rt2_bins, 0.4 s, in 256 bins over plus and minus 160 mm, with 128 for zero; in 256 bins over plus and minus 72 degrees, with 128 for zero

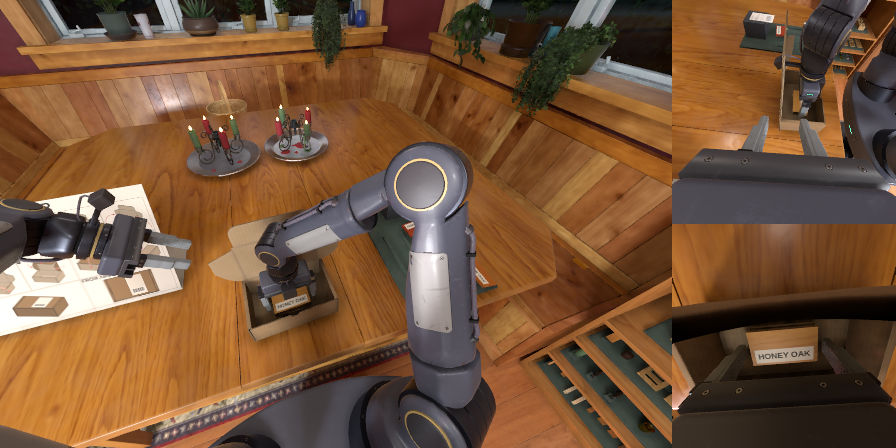R 387 -3 808, 0 0 -100, 6 -100 0, 108. L 442 185 1004, 5 -77 -64, -100 -7 0, 44. Base. Head -17 46. Camera 49 -23 1420, 66 -20 -72, -29 -96 0

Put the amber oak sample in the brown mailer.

0 128 127 128 128 128 128 5 128 128 128 128 128 128 153 128 128 128 128 128
